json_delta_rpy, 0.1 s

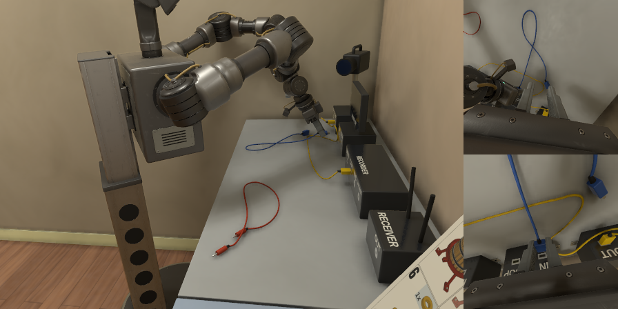R 633 -72 903, 42 -25 -87, 53 85 2, 20. L 592 111 1020, -15 -41 -90, 48 77 -42, 27. Base. Camera -130 -1094 1391, 32 85 -41, 92 -38 -7

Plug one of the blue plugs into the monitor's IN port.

{"right": {"grip": 0.00}}
